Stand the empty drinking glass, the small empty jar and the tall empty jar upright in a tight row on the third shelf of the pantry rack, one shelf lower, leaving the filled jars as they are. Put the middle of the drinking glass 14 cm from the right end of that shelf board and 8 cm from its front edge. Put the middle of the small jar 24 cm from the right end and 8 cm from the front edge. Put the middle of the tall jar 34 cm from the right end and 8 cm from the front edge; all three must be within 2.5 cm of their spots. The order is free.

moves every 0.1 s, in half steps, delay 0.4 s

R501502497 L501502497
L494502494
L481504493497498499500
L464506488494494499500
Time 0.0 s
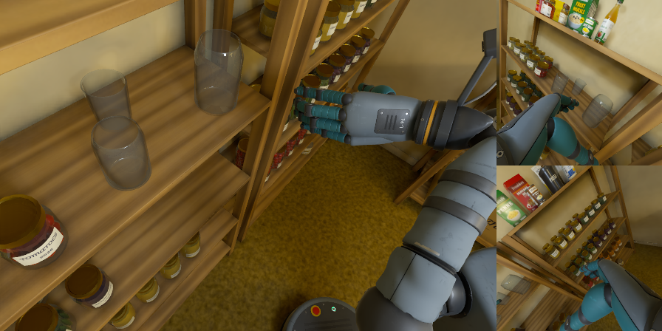C554 R657577355409540497507523597096t515488623i521606624m504606625r487607622l472604602e736609335 L545577345474547584596500530096t515512623i521394624m504394625r487393622l472396602e556594264

L446510483492492498500
L429512479492490495500
L417514475492488495500
L412514471493488497500
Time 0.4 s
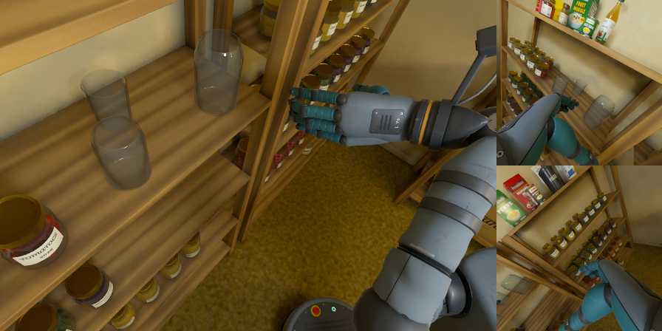C554 R657577355409540497507523597096t515488623i521606624m504606625r487607622l472604602e736609335 L541578344473550582595500532096t515512623i521394624m504394625r487393622l472396602e555595264

L411514469494486499500
L410514468496486500500
L412516467498486501500
L413516466500486500500
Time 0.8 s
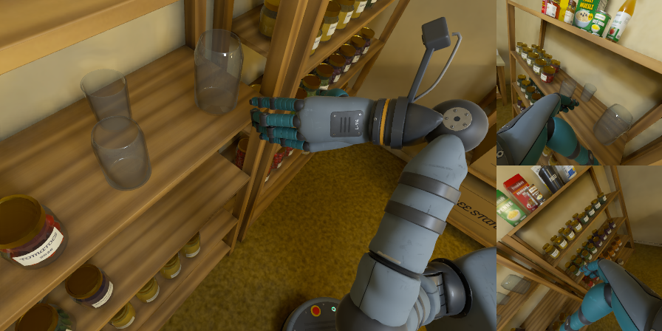C554 R656577355409540497507523597096t515488623i521606624m504606625r487607622l472604602e736609335 L523581339468555577592499539096t515512623i521394624m504394625r487393622l472396602e550600264

L414516463500486500500
L416518462501486502500
L417522461501486502500
L425522465501488502500
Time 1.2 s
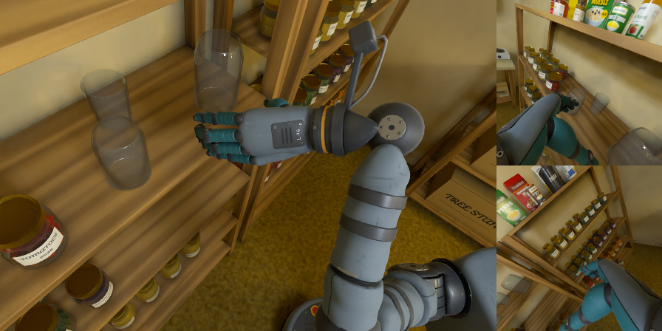C554 R656577355409541497507523597096t515488623i521606624m504606625r487607622l472604602e736609335 L502584332461557572588499548096t515512623i521394624m504394625r487393622l472396602e546607263

L435520470501490502500
L450516478499492503500
L467512486500494500500
L483508492500496500500
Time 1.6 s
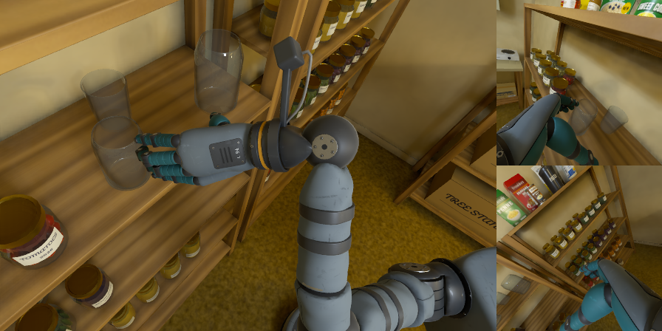C554 R656577355409541497507523597096t515488623i521606624m504606625r487607622l472604602e736609335 L485588325455557569583499555096t515512623i521394624m504394625r487393622l472396602e543611264

L497504495
hold
hold
hold
